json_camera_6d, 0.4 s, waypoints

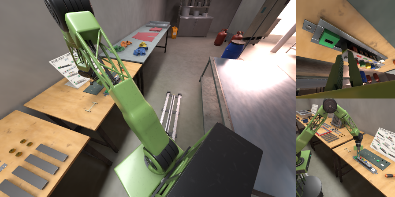R -383 -124 964, 40 39 83, -55 -63 56, 14. Base. Camera 676, 0 -68 -74
{"arm": {"position": [-0.383, -0.124, 0.964], "rotation": [-0.738, 0.674, 0.032, -0.547, -0.625, 0.557], "gripper": 0.014}, "base": [0.000, 0.000, 0.000]}

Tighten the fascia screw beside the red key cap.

{"arm": {"position": [-0.381, -0.122, 0.964], "rotation": [-0.773, 0.633, -0.050, -0.546, -0.623, 0.560], "gripper": 0.014}, "base": [0.000, 0.000, 0.000]}
